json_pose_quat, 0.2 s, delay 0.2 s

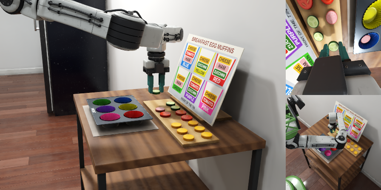R 769 174 76, 1 0 -100, -96 -28 -1, 34. Base. Camera 699 -1043 442, 1 95 -31, 100 -1 0
{"arm": {"position": [0.769, 0.174, 0.076], "rotation": [0.004, -0.799, 0.602, -0.002], "gripper": 0.034}, "base": [0.000, 0.000, 0.000]}

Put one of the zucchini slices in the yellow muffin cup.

{"arm": {"position": [0.695, 0.111, 0.075], "rotation": [-0.002, -0.799, 0.602, -0.002]}}
